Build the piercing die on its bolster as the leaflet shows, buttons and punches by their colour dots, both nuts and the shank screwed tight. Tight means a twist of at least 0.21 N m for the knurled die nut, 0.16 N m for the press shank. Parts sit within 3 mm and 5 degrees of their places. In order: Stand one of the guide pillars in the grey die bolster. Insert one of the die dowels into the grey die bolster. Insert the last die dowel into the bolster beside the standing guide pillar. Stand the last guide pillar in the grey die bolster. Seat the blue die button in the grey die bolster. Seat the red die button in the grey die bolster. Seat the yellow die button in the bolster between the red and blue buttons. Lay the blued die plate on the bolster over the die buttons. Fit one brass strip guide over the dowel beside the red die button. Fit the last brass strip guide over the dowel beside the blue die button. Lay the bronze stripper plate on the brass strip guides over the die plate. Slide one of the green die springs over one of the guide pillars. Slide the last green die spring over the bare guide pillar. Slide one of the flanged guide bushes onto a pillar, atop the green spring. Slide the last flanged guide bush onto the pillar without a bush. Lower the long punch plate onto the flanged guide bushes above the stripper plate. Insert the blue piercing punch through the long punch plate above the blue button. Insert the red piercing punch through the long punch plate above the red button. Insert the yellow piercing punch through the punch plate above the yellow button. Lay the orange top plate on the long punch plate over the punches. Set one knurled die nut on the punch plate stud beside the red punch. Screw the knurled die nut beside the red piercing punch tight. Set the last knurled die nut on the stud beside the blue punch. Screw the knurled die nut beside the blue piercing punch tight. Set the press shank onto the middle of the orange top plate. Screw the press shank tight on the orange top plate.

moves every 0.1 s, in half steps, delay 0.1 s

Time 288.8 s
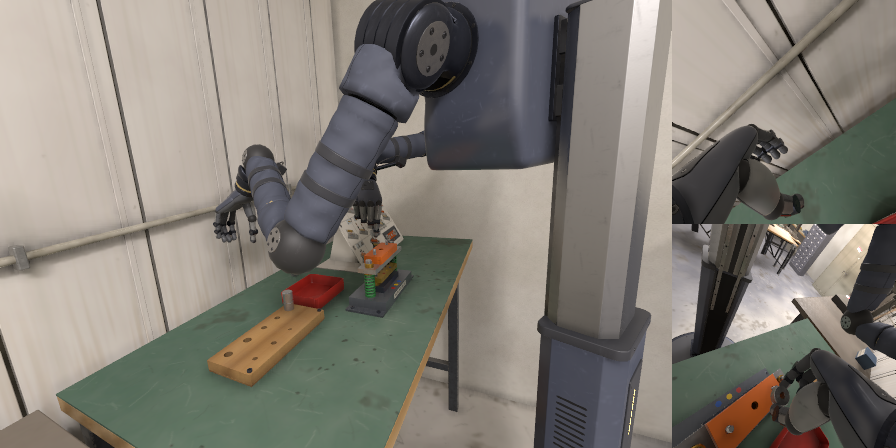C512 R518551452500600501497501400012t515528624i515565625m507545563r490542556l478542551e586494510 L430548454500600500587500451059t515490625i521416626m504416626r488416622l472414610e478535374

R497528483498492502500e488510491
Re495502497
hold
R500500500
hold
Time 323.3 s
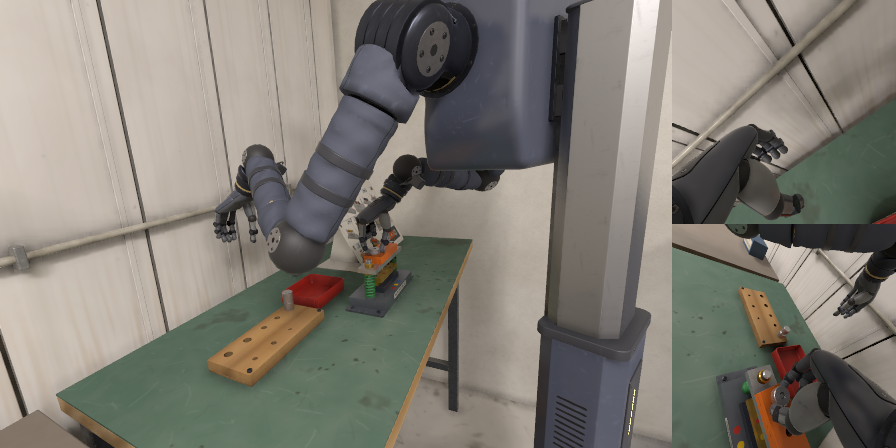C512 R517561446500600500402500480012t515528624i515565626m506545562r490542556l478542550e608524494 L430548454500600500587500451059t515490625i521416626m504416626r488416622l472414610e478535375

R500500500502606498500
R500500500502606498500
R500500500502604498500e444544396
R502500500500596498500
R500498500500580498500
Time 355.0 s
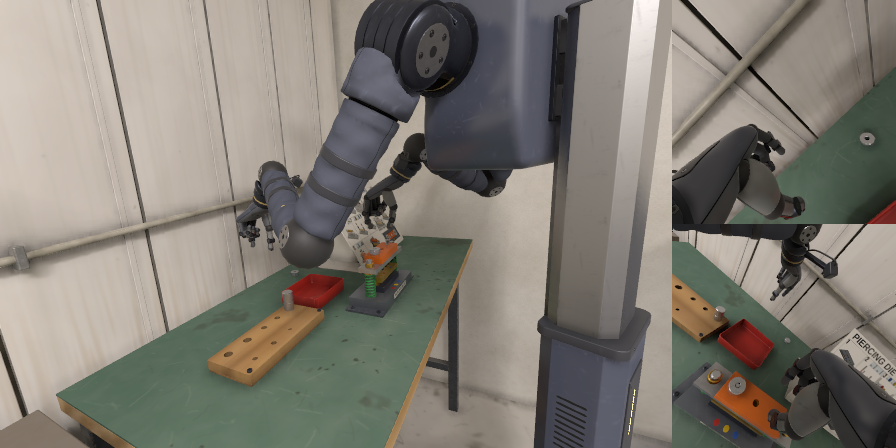C512 R524548463500600500409500542023t515520624i515573626m507544574r490541566l479539559e613527491 L439560471500600499578499437041t515492625i515416626m506456574r490460566l478461560e482536383

R564500577500492500500 L541566576502524500500t500498500i500501500
R571500572500490500500 L541564576502524500500t500496499i500508499m500500499r500500499e498486540
R576500567500490500500 L540560572502522500500t500500499i500503500m500500499r501500500e486478540
R579500561498492500500 L532556562502518500500t500494499i500506499r500500499e486476540
R582500556498492500500 L528548551502516500500t500499500i500498500m500500501r500500501e498480538
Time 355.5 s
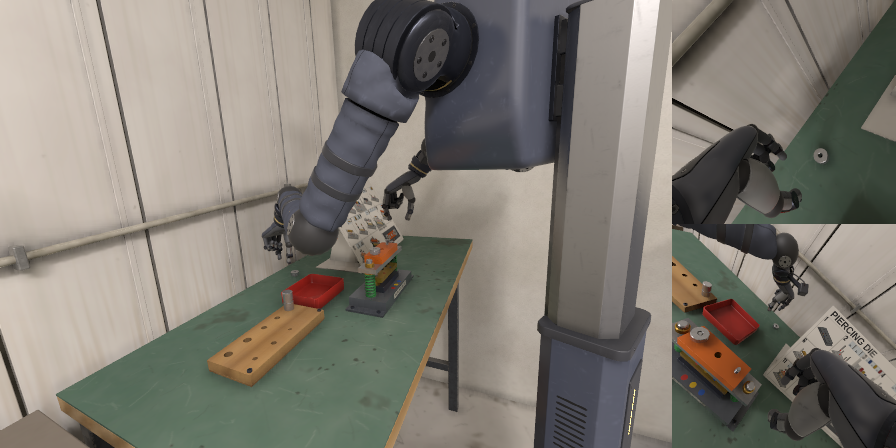C512 R542548484500600500406500534023t515520624i515573626m507544574r490541566l479539559e642510498 L450578492500600499562499421027t515483624i515426625m506457574r490460566l478461559e483533394

R587500551500492500500 L520536539502514500500m500500501
R591500545500492500500 L515520526
R591500543500492500500 L506508509
R584500540500492500500 L500500502500502500500
R575500532500492500500
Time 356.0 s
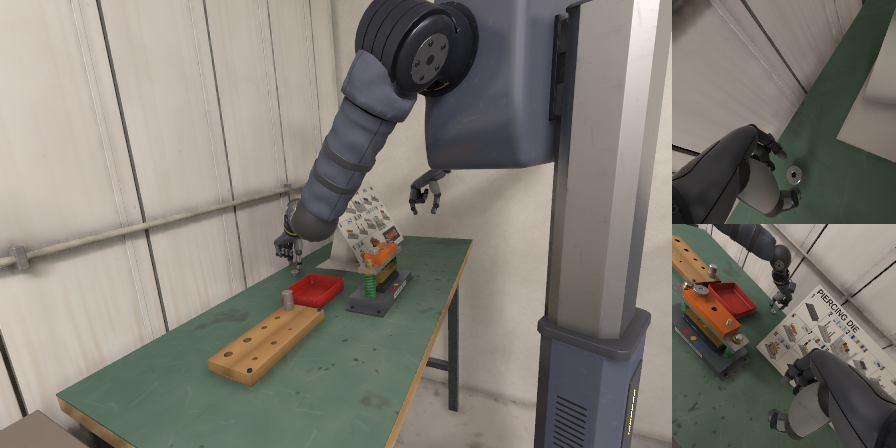C512 R566548498500600500403500526023t515520624i515573626m507544574r490541566l479539559e668482494 L455586502500600500554500416027t515482624i515425625m506457574r490460567l478461559e484529402

R562500527500494500500
R546500522500496500500
R530500514
R513500505
R504500501
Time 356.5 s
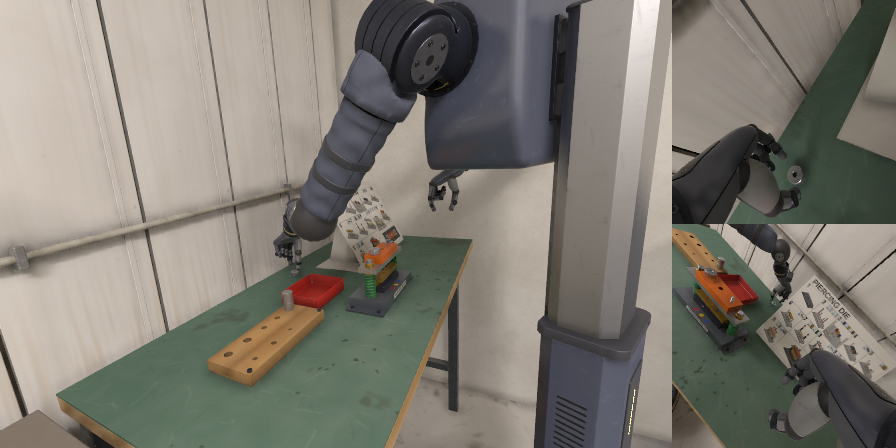C512 R581548505499600500402499521023t515520624i515573626m507544574r490541566l479539559e675463489 L455586501500600500553500415027t515482624i515425625m506457574r490460567l478461559e483529402

hold
hold
L500516500500498500500
L500530500
L500532502
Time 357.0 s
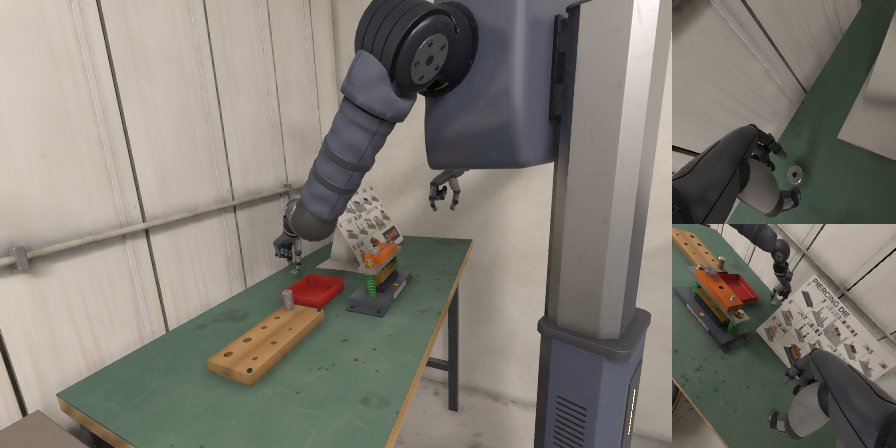C512 R581548505500600500402500521023t515520624i515573626m507544574r490541566l479539559e675463489 L455587501500600500553500415027t515482624i515424625m506457574r490460567l478461559e484529403

L500524502502500500500
L500514500
hold
hold
Lt500496500i500503500
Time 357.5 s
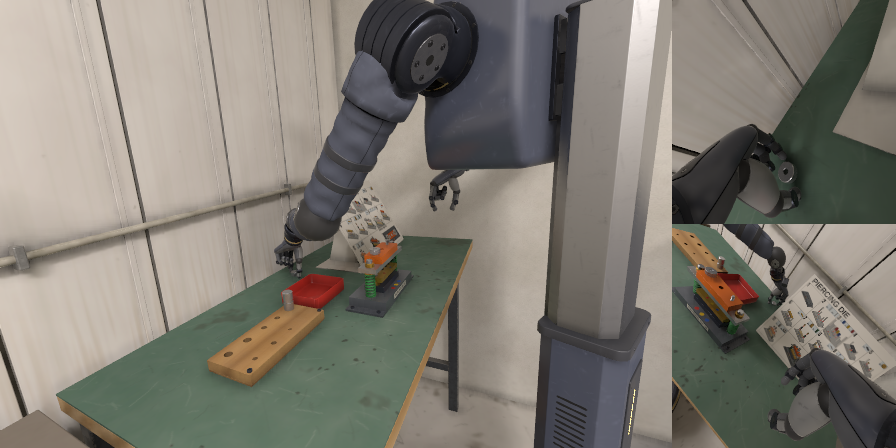C512 R581548505500600500402500521023t515520624i515573626m507544574r490541566l479539559e675463489 L455593502500600500554500416027t515482624i515424625m506457574r490460567l478461559e485529404

Lt500495500i500504500
Li500504500
Lt500496500i500504500
Lt500496500i500504500
Li500504500
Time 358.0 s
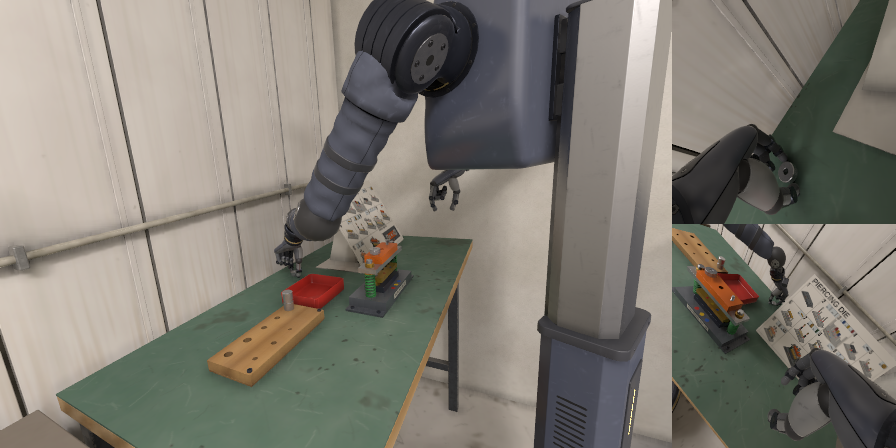C512 R581548505500600500402500521023t515520624i515573626m507544574r490541566l479539559e675463489 L455593502500600500554500416019t515477624i515429625m506457574r490460567l478461559e485529404

Lt500496500i500504500
Lt500496500i500504500
Lt500496500i500504500
Lt500499500i500501500r500500499
Lt500495499i500505499m500500499
Lt501490497i501510497m500500497r500500497l501500497
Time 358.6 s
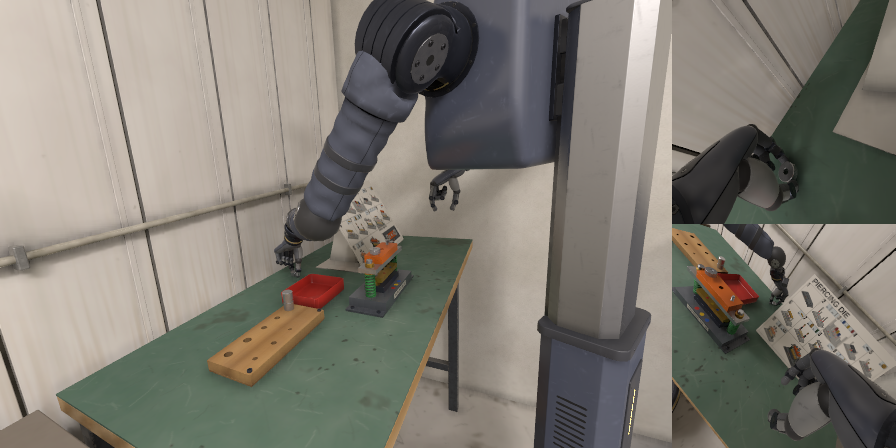C512 R581548505500600500402500521023t515520624i515573626m507544574r490541566l479539559e675463489 L455593502500600500554500416013t515473625i515433626m506457574r490460566l478461559e485529404

Lt501487496i502512496r500500497
Lt501488497m500500497r500500497
Lt500487497i501512497m500500497r500500497l501499498
Lm500500497r500500497l501499498
Lm500500497r500500497l500500498
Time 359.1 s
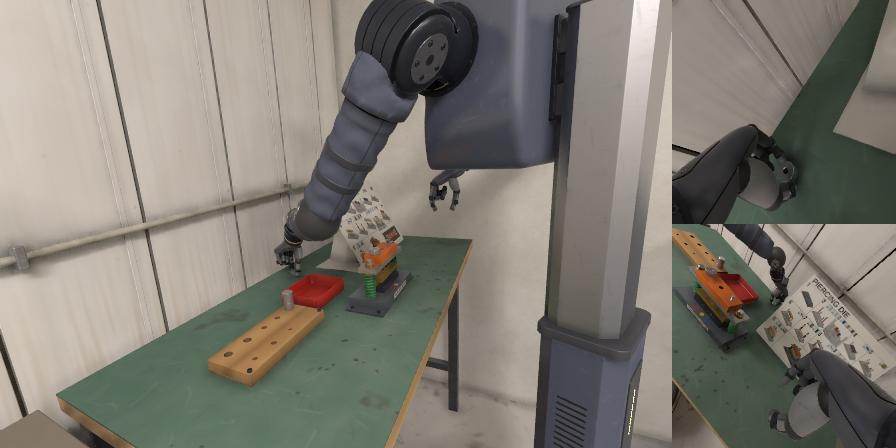C512 R581548505500600500402500521023t515520624i515573626m507544574r490541566l479539559e675463489 L455593502500600500554500416011t515471624i515434625m506456570r490460562l479460556e485529404

Lt501488497i502513497m500500497r500500497l500500498
hold
Lm500500497r500499497l500499498
L502500502
hold
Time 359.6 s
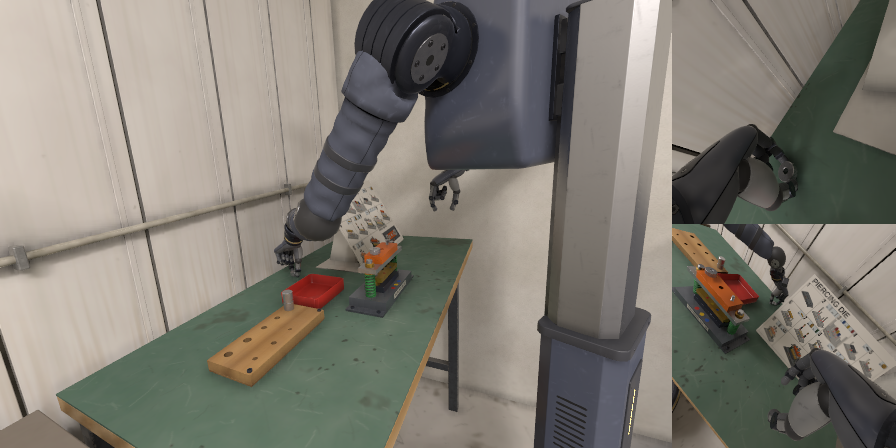C512 R581548505500600500402500521023t515520624i515573626m507544574r490541566l479539559e675463489 L455593502500600500554500416011t515471624i515434625m506456565r490460558l479460553e485529404

Lm500499498r499499499l500499499
hold
hold
L503482496r500498499
L509462494500498498500
L528448485500494498500
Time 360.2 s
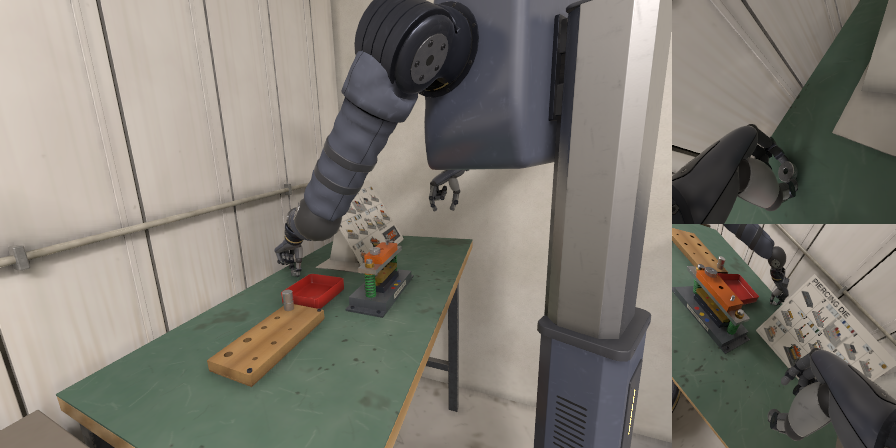C512 R581548505500600500402500521023t515520624i515573626m507544574r490541566l479539559e675463489 L455591502500600500554500416012t515471624i515434625m506455563r490458556l478458551e485530403

L552444476500492500500
L570444466500490500500e506522460
L582446458498488500500e502518462
L587450457498488500500e498512469
L589452457498488500500e501510476
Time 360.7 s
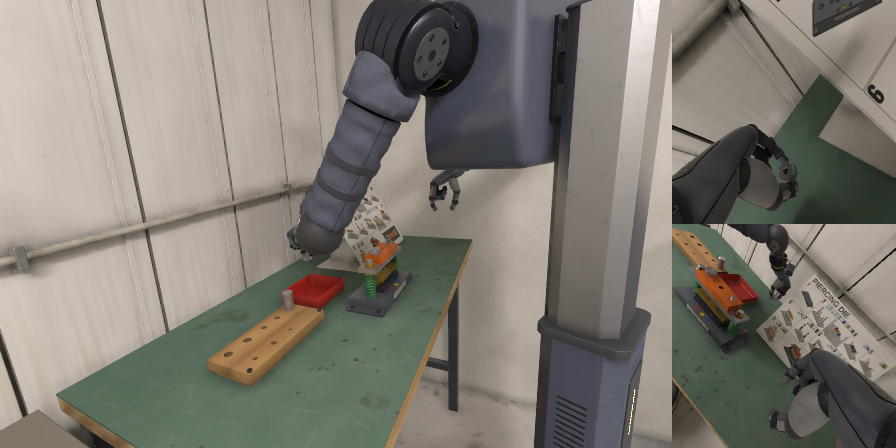C512 R581548505500600500402500521023t515520624i515573626m507544574r490541566l479539559e675463489 L470577495500600501560501420012t515471624i515434625m506455563r490457556l478458551e486535394

L591452456498490500500e513512484
L591454456498490500500
L591454456498488500500
L591454456498488500500
L591454456498488498500
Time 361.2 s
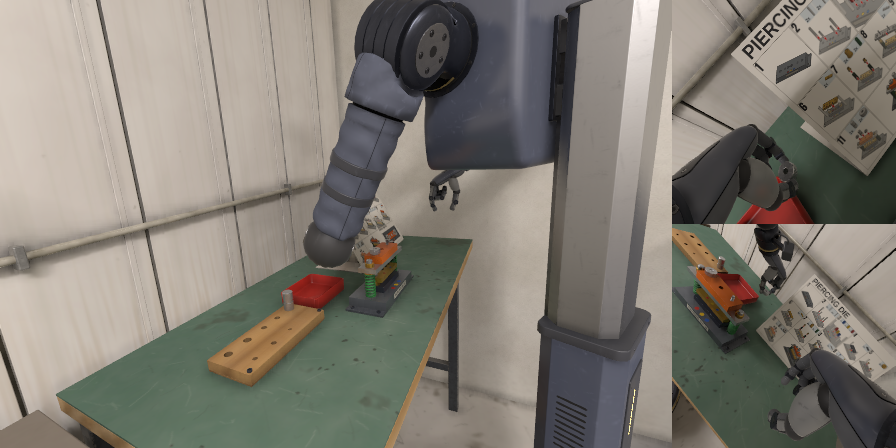C512 R581548505500600500402500521023t515520624i515573626m507544574r490541566l479539559e675463489 L494564483500600501569501427012t515471624i515434625m506455563r490457556l478458551e492539389

L591454458498490500500
L591458458498490500500e548508516
L591466458498490500500e559510512
L580484461498490500500e561512501
L565502471498492500500
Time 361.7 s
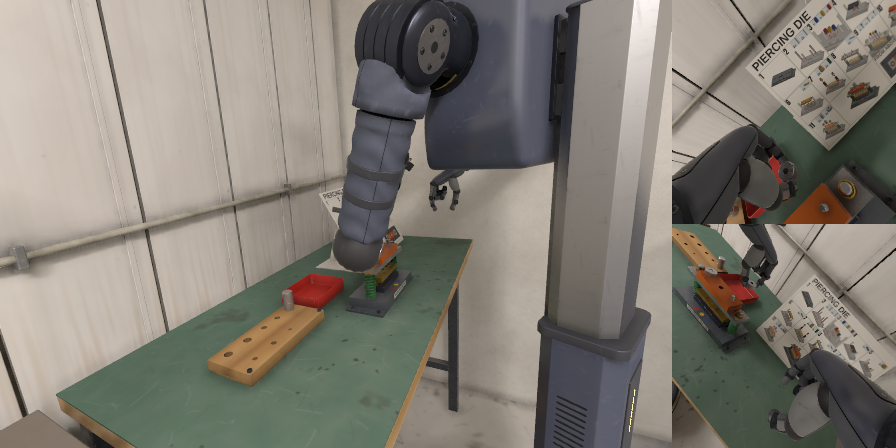C512 R581548505500600500402500521023t515520624i515573626m507544574r490541566l479539559e675463489 L518552471500600501576500435012t515471624i515434625m506455563r490457556l478458551e506542391

L539520481500494500500
R498500500 L516528491
L503520496
L500508500498500500500
hold
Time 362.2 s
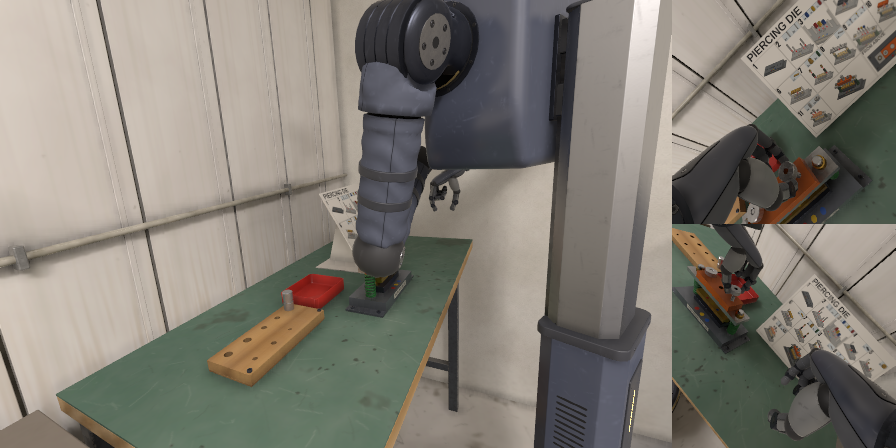C512 R581548505500600500402500521023t515520624i515573626m507544574r490541566l479539559e675463489 L528556467500600501579500438012t515471624i515434625m506455563r490457556l478458551e513544388

L502498500
hold
L502502500
L502504502
L502506502
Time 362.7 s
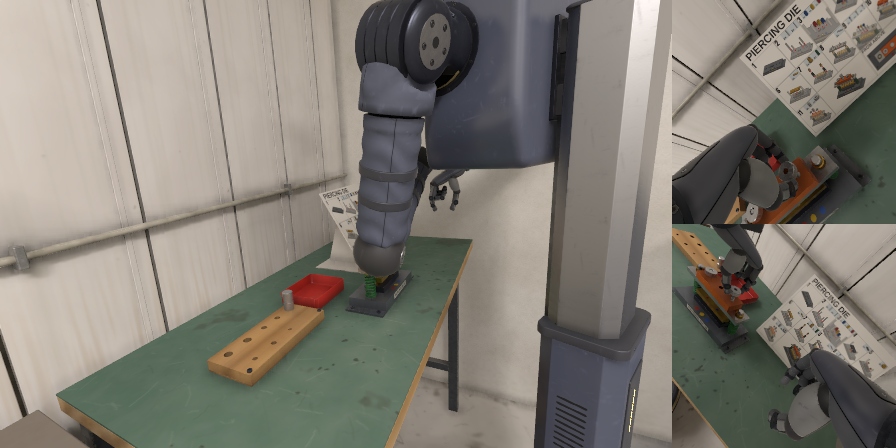C512 R581548505500600500402500521023t515520624i515573626m507544574r490541566l479539559e675463489 L528556467500600500579500439012t515471624i515434625m506455563r490457556l478458551e513544388

L500506500
L500508500
L500508500
hold
hold
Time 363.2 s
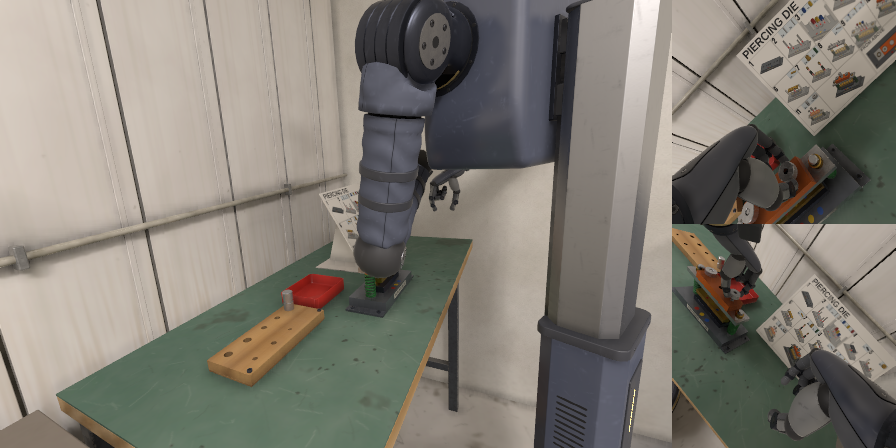C512 R581548505500600500402500521023t515520624i515573626m507544574r490541566l479539559e675463489 L529558468500600500579500439012t515471624i515434625m506455563r490457556l478458551e513545388

hold
L500504500
L500508500
L498508498
L498506498
L500504500
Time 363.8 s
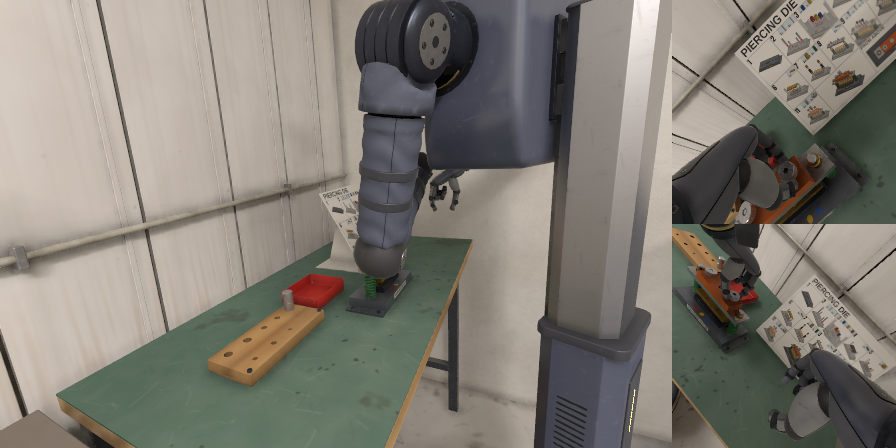C512 R581548505500600500402500521023t515520624i515573626m507544574r490541566l479539559e675463489 L528560467500600500579500439012t515472624i515434626m506455563r490457556l478458551e513545387

hold
hold
L500502500500542500500
L500502500500584500500t500489497e408492469
L498502500500600498500
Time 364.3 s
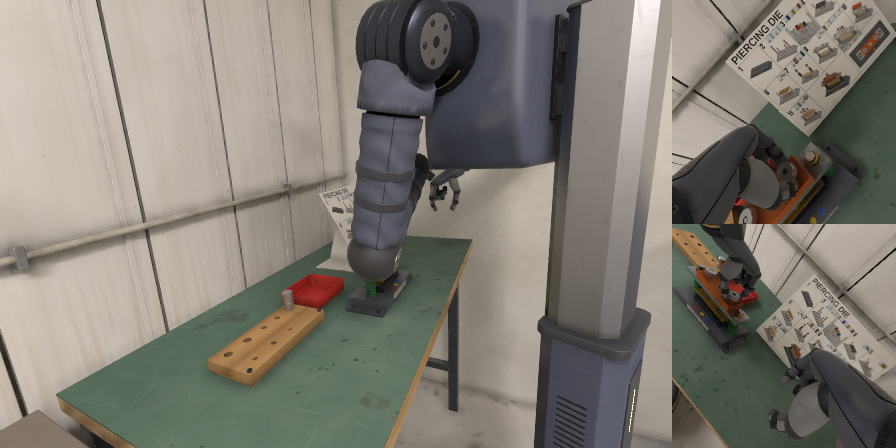C512 R581548505500600500402500521023t515520624i515573626m507544574r490541566l479539559e675463489 L529560468500600500564500423012t515471624i515434625m506455563r490457556l478458551e510545385

L498502500500602498500
L500502498500602498500
L500502498498600498500
L500502498498600498500
L500502498500602498500i502512496
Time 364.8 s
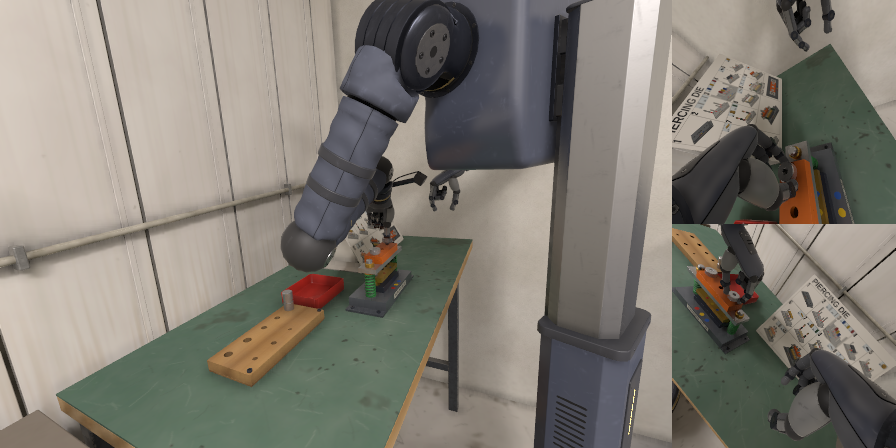C512 R581548505500600500402500521023t515520624i515573626m507544574r490541566l479539559e675463489 L528560467500600499476499403012t515472624i515435625m506455563r490457556l478458551e482536380

L500502498500602498500
L500502498498602498500i502511497
L498502500498602498500
L500500500498600498500
L500500500500600498500
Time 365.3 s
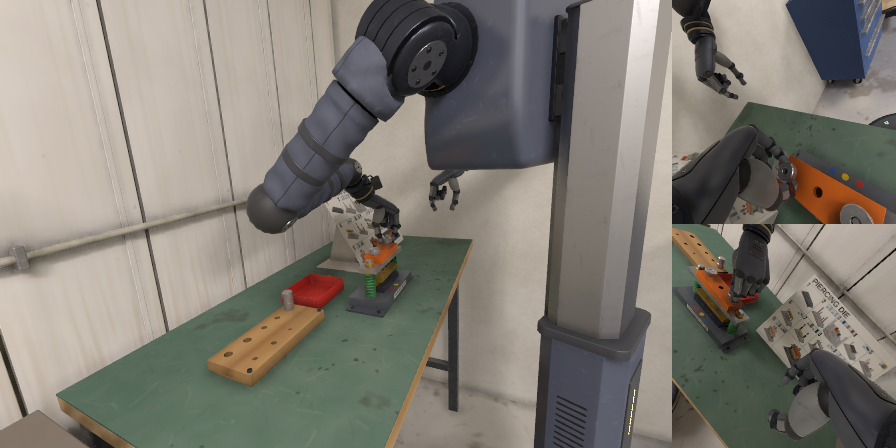C512 R581548505500600500402500521023t515520624i515573626m507544574r490541566l479539559e675463489 L528560467499600499407499463012t515472624i516434625m506455563r490457556l478458551e466521392

L500500498500602498500
L500500498498602500500
L500500500498600500500
L500500500500600500500
L502500498500600500500e539450578
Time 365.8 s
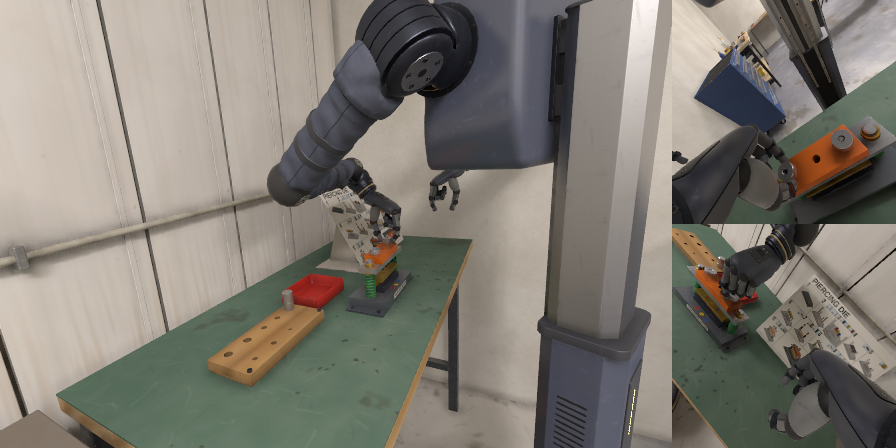C512 R581548505500600500402500521023t515520624i515573626m507544574r490541566l479539559e675463489 L528560467500600500416500553012t515472624i516435625m506455563r490457556l478458551e472512413

L500500498500600500500e537440575
L498500500500600500500
L500500498500600500500
L500500498502600500500e540468543
L500500498502600500500
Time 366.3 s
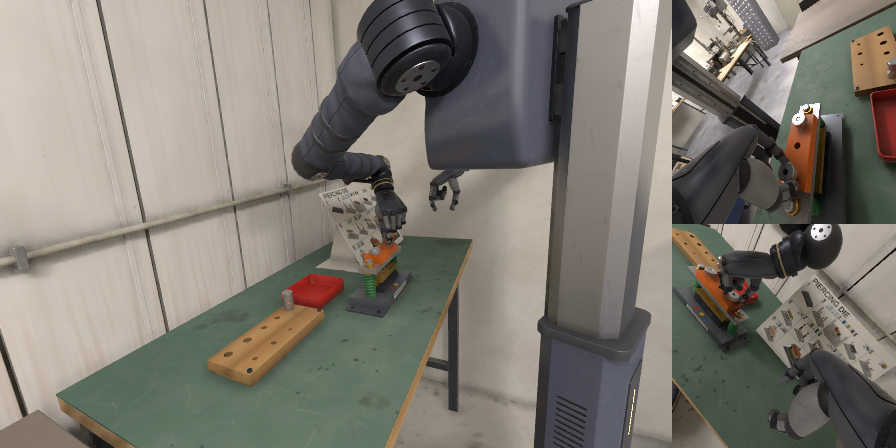C512 R581548505500600500402500521023t515520624i515573626m507544574r490541566l479539559e675463489 L528560467500600500485500599012t515472624i516435625m506455563r490457556l478458551e483501431

L500500498500592502500
L500498498500558502500
L500498498500520500500
hold
hold
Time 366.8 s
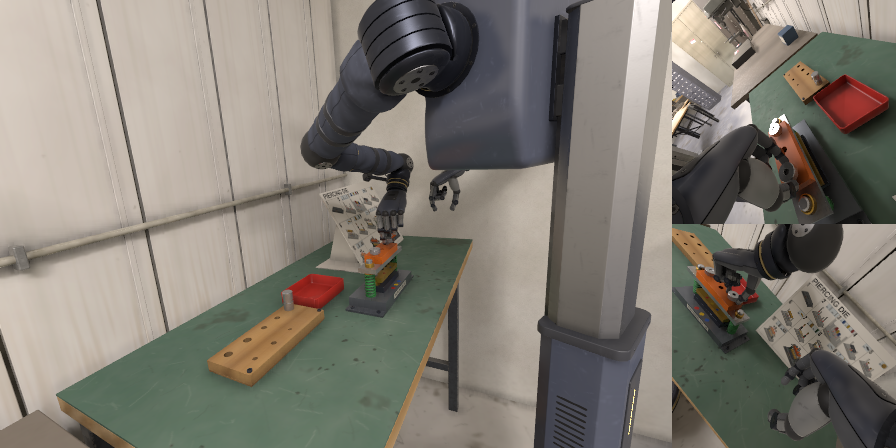C512 R581548505500600500402500521023t515520624i515573626m507544574r490541566l479539559e675463489 L528560467500600501547500588012t516473624i516435625m506455563r490457556l478458551e488495436

Lt500494499i501505499
L500500498t500499500i500499500
Lt500501500i500498500
Lt500502500i500497500
Lt500504500i500497500
Lt500504500i500496500m500501503r500501502l500501501
Lt499503500i499496500m500500506r500500504l500502504
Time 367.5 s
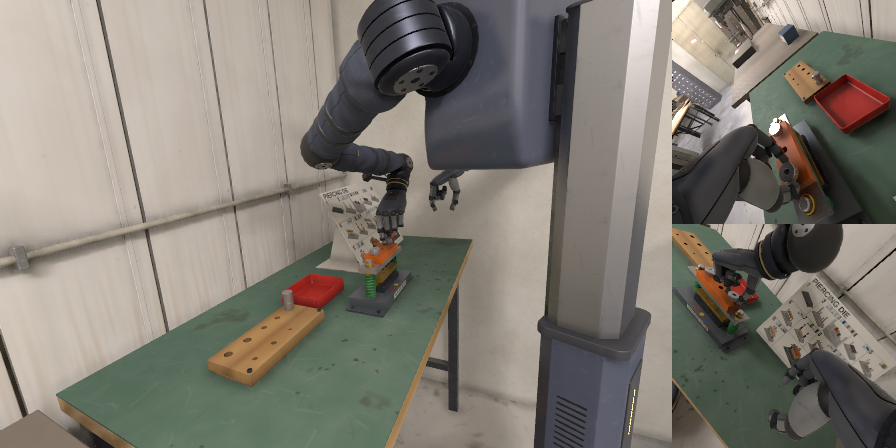C512 R581548505500600500402500521023t515520624i515573626m507544574r490541566l479539559e675463489 L528560467500600501546500589017t516476625i516432625m506455563r490457556l478458551e488495436

Lm500500506r500501504l500501503
Lm500500506r500502506l501501506
Lm500501505r500502505
Lm500500502r500501504l501501504e501486506
Lm500500502r500500502e501466515
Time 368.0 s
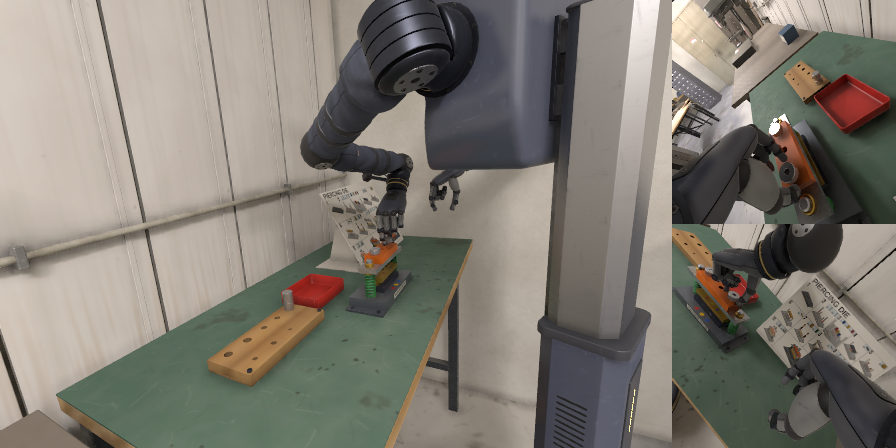C512 R581548505500600500402500521023t515520624i515573626m507544574r490541566l479539559e675463489 L528560467500600501546499589021t515479625i515428625m506456572r490459563l479461558e488495436

Lm500500502r500500502e502452519
Le504450519
L500498500500480500500
L500500500500438500500
L498500500500404498500e464522476
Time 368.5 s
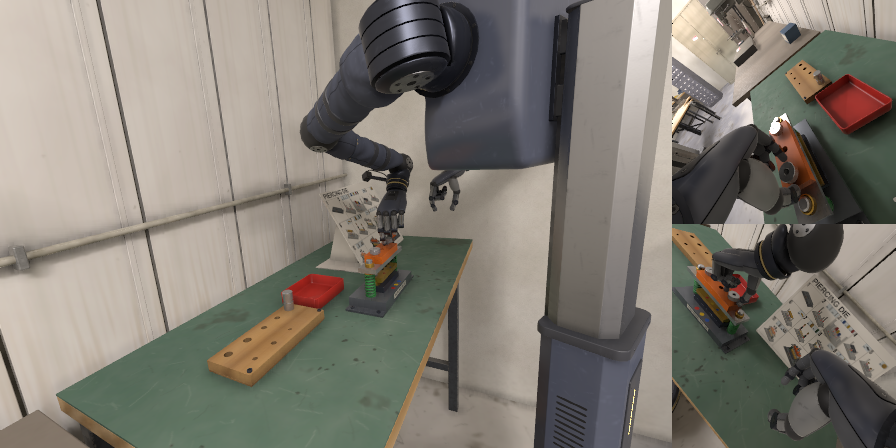C512 R581548505500600500402500521023t515520624i515573626m507544574r490541566l479539559e675463489 L529560467499600501541499591021t515479625i515428625m507457574r490460566l479461559e488486440

L498500500500394498500
L498500500500392498500
L498500498500392500500e435518450
L500500498500392500500
L500500500500392498500
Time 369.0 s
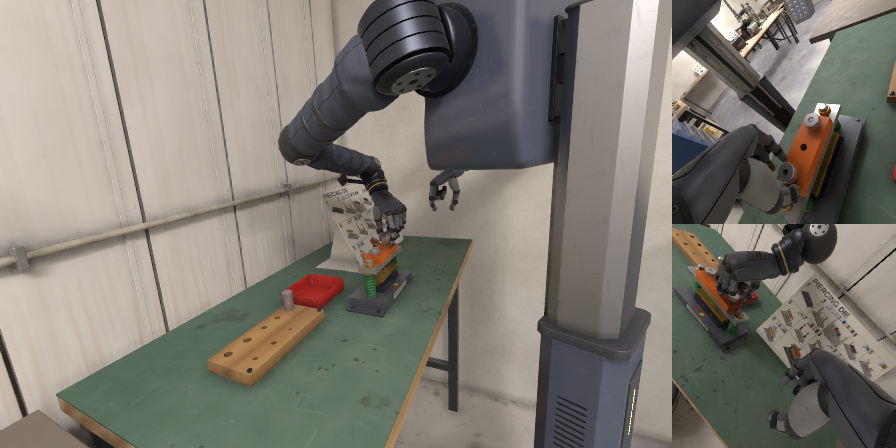C512 R581548505500600500402500521023t515520624i515573626m507544574r490541566l479539559e675463489 L528560467499600500448499586021t515479625i515428625m507457574r490460566l479461559e475492430

L498500500500392498500e430514424
L498500500502392500500
L500500498502398500500
L500500498502406498500e452494437
L500500498502412498500
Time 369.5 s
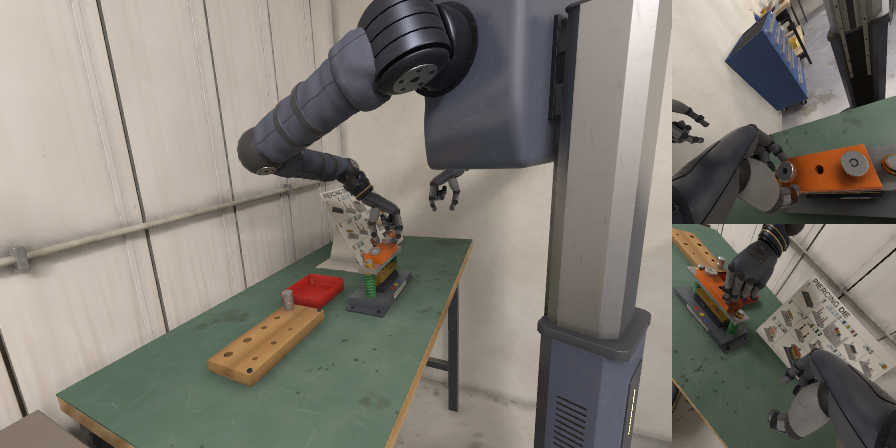C512 R581548505500600500402500521023t515520624i515573626m507544574r490541566l479539559e675463489 L528560467499600499400499502021t515479625i515428625m507457574r490460566l479461559e459495411

L500498498502418500500
L502498498502424500500
L502500498500426498500
L502500498500420498500
L500500500500416500500
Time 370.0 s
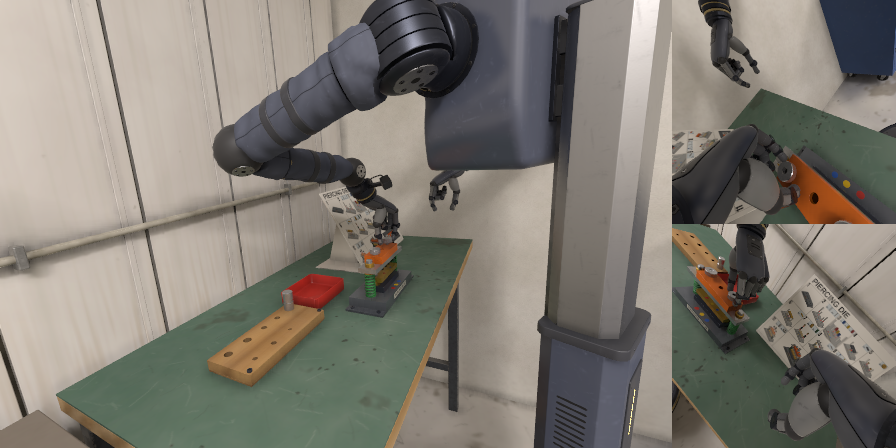C512 R581548505500600500402500521023t515520624i515573626m507544574r490541566l479539559e675463489 L528560467500600499426499433021t515479625i515428625m507457574r490460566l479461559e452495400

L500498500502408502500
L502500502502398502500
L502500502502392502500
L500500502500392502500
L500500500500392502500e595568534
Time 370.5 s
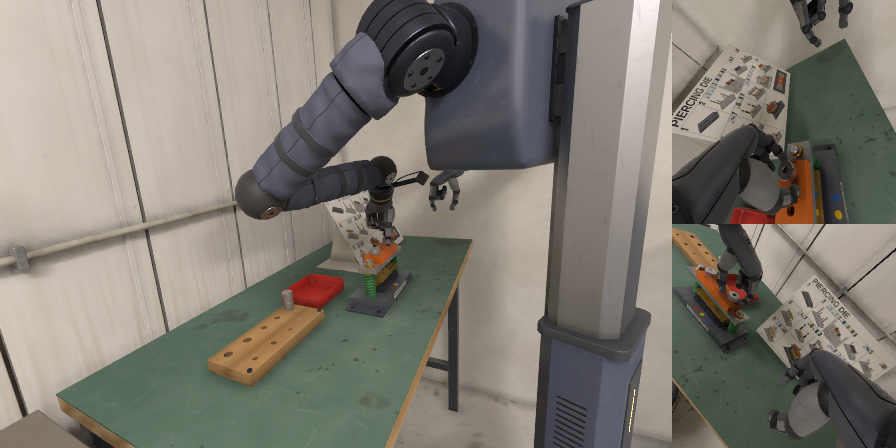C512 R581548505500600500402500521023t515520624i515573626m507544574r490541566l479539559e675463489 L528560467501600500506499400021t515479625i515428625m507457574r490460566l479461559e464517395

L502500500500390502500
L502500498500410502500
L505500497498446502500e551516529
L510500502498472500500e488452567
L500500500498478502500e453400597
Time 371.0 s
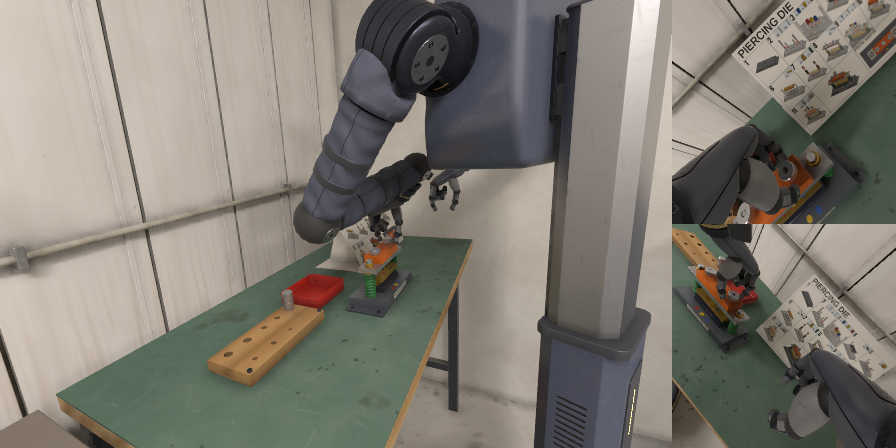C512 R581548505500600500402500521023t515520624i515573626m507544574r490541566l479539559e675463489 L529560467502600501578499438021t515479625i515428625m507457574r490460566l479461559e485530403

L490502498497476504500e464406582
L494500499498476502500e488434557
L500498498498478500500e499448545
L500498498498478500500e504456540
L498500498498478500500e507462534
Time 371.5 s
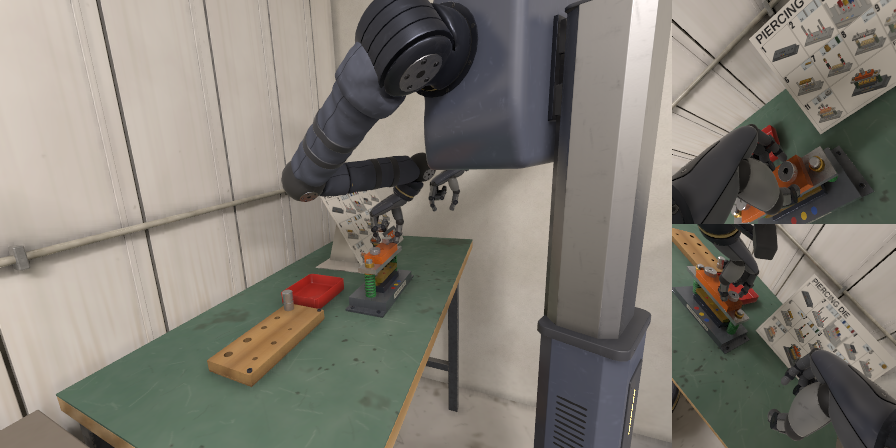C512 R581548505500600500402500521023t515520624i515573626m507544574r490541566l479539559e675463489 L529560467501600501590500456022t515479625i515428625m507457574r490460566l479461559e479510421

L498500500498478500500e508468528
L498500502498486500500
hold
hold
L500498498
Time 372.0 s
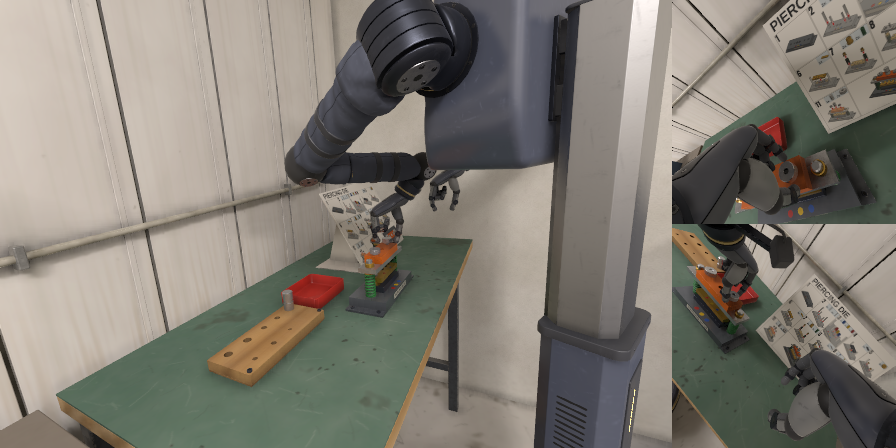C512 R581548505500600500402500521023t515520624i515573626m507544574r490541566l479539559e675463489 L528560467501600500595499470022t515479625i515428625m507457574r490460566l479461559e480504427

hold
L500500500t500494500i500505500
hold
Lt500494500i500505500
Lt500495500i500505500
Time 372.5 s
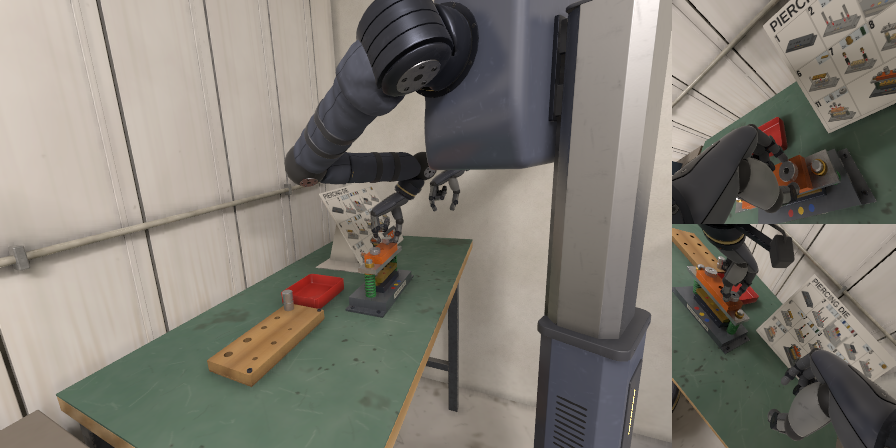C512 R581548505500600500402500521023t515520624i515573626m507544574r490541566l479539559e675463489 L528560467501600500595499470016t515475625i515431625m507457574r490460566l479461559e480504427

Lt500500499i500505500
Lt500497499i500504499
Lt500492498i501507498m500500498r500500498l500499498
Lt501489497i502510497m500500497r500500497l501500497
L500500500500516500500t501489497m500500497l501500497e487484501
L500500500500558500500t501489497i501510497m500500497r500500497l501500497
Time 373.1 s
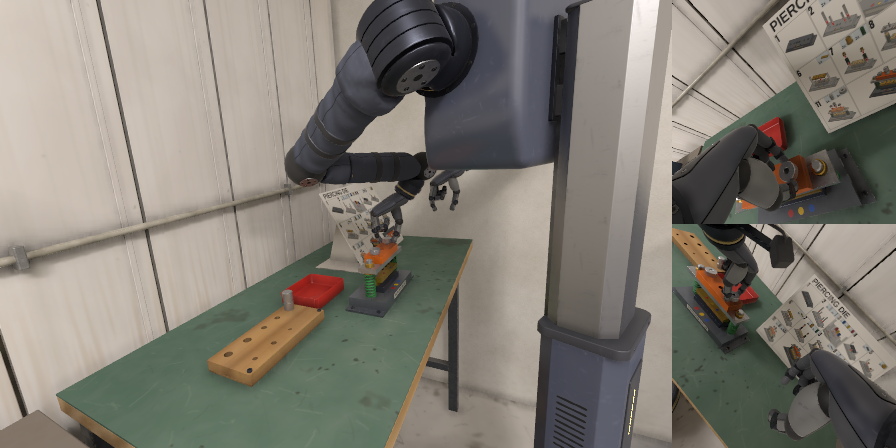C512 R581548505500600500402500521023t515520624i515573626m507544574r490541566l479539559e675463489 L528560467501600500595499470012t515473624i515434625m507457573r490460565l479461558e480504427

L500500500502592500500i501511497m500500497r500500497e439434489
L498500500500606500500t500491498i501509498m500500497l500500498
L498498500500608500500t500495499i501506499m500500497r500500497l500500498e429424469
L500498500500608498500t499494499i501507499m500500497l500499498
L500500498498608498500t499492498i501508498m500500497r500499498e441420461
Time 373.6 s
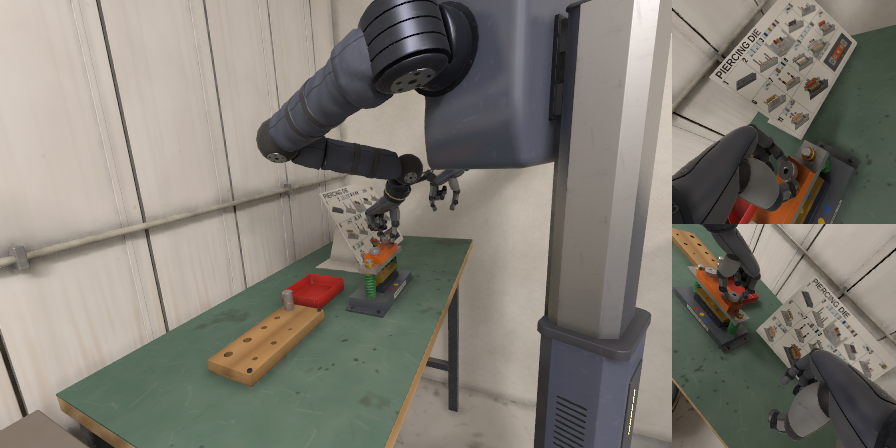C512 R581548505500600500402500521023t515520624i515573626m507544574r490541566l479539559e675463489 L528560467500600500545500411012t516472624i515434625m507456568r490460560l479461554e465488423

L500500498498608498500t499491498i501510497m500500497r500499498l500499499
L500500498500606498500t499491498i502511497m500499498l500499499e480408490
L500500498500604498500t500490498i502513497m500499498r499499498l500499499
L500500500498596498500l500499499
L502498500498576498500i502513497
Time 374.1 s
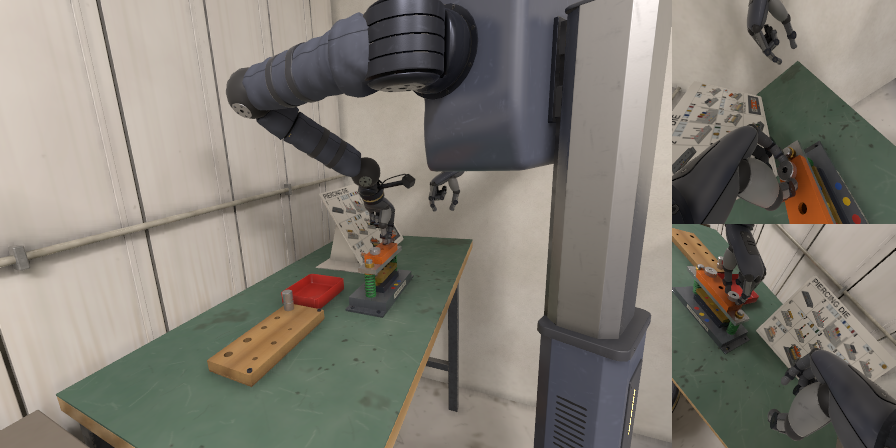C512 R581548505500600500402500521023t515520624i515573626m507544574r490541566l479539559e675463489 L528560467499600500448500415011t515470624i515433625m507456564r490459557l479459552e458464419

L502498500498558500500t500492498i502512497r500499499
L500500500500550500500t500494499i502508498
L502498500500548498500t499496499i501506499m500500501r500499500e544472532
L502498500500562498500m500500502r500500502l500501501e539488529
L500500498498582500500t500495499i501505499m500500503l501501502e530508525
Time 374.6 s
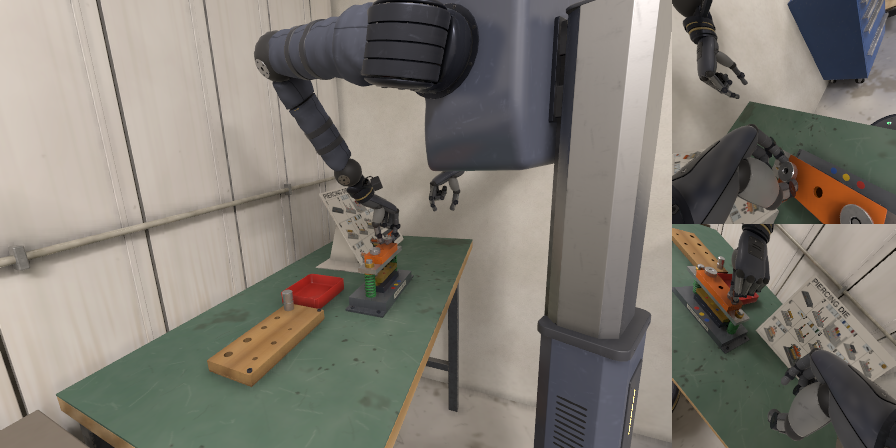C512 R581548505500600500402500521023t515520624i515573626m507544574r490541566l479539559e675463489 L529560467500600500409500458013t515472625i515434625m507455563r490458556l478458551e471447430

L500500498498594500500t500493498i501506498e522530523
L502500500500602500500t500492498i501507498m500500501e516550522
L502500500500608500500t500493498i501505498e514564519
L500500498500608502500t500491498i501506499m500500499r500500499l500500499e518576520
Re502500500 L500500498500608502500t499490498i501507498e525580519
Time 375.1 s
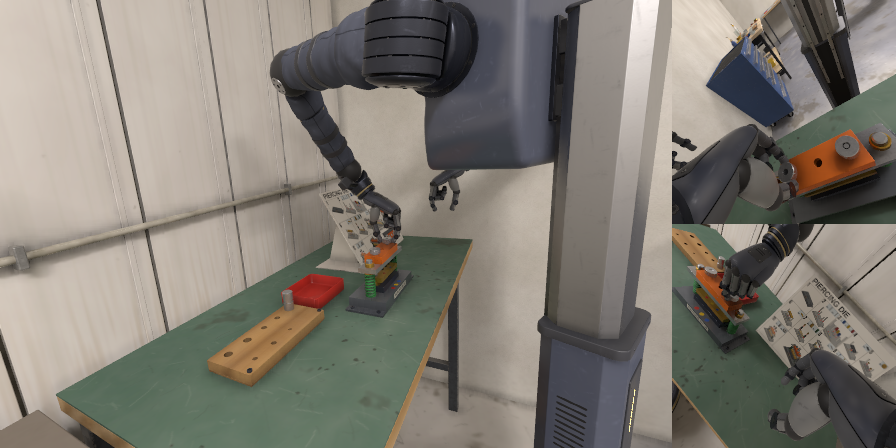C512 R581548505500600500402500521023t515520624i515573626m507544574r490541566l479539559e675463489 L528560467500600500410500544013t516473624i515435625m507456566r490458558l479459553e477457436

L502500498500608500500i501509498m500500498r500499498l500499499e533576519
L502500498498608500500t500489497i501510497l500499499e538574516
L502500498498608500500t501488497i502511497m500499498e538570512
L502500498500608500500r500500499e535564507
L503500496500608500500e527560499
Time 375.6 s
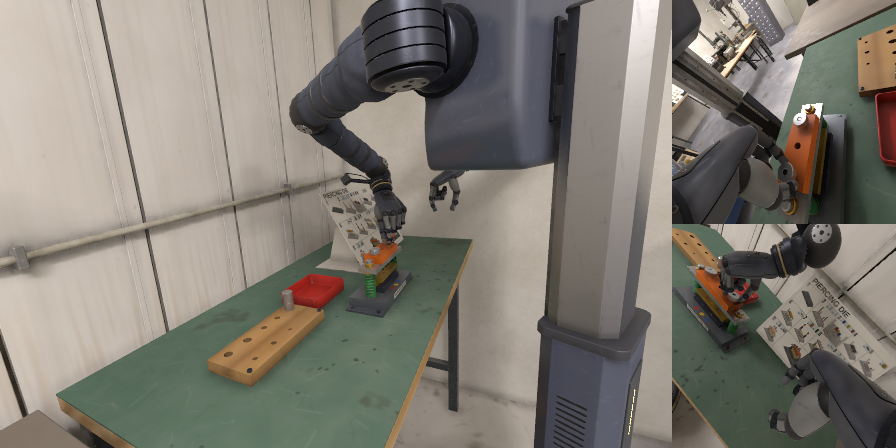C512 R581548505500600500402500521023t515520624i515573626m507544574r490541566l479539559e675463489 L528560467500600500490500600012t515472624i515435625m507455564r490457557l478458552e485477440

L503498496500584500500e519548498
L502498498500540500500
L502500498500510500500
L502500498500502500500t499489497i500508498
Lt499493498i500504499
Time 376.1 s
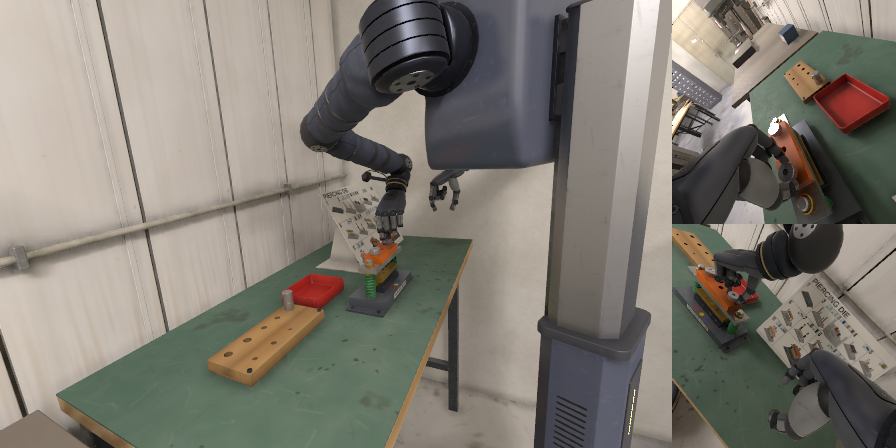C512 R581548505500600500402500521023t515520624i515573626m507544574r490541566l479539559e675463489 L528560467500600500546500589013t516472625i516435625m507455563r490457556l478458551e489486440

Lt499497499i500502499
Lt501500500i501501500
Lt500502500i501499500
Lt500503500i501498500
Lt499504500i500497500
Lt499505500i499496500m500501503r500501502l500501501
Lt499503500m500501506r500502504l500502504
